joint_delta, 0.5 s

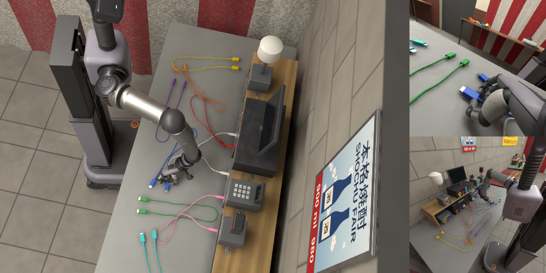R joints 107 31 -2 94 126 57 36, 288 -406 0, -5 -48 -87, -99 11 0, 6, tips 16 27 89, 15 53 90, 5 38 53, -8 37 47. Torso joints 792. Base. Camera 324 -1004 1816, 6 42 -91, 100 0 7

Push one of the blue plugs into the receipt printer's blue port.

R499500501499501500500501t500499500i500501500m500500500r500499501
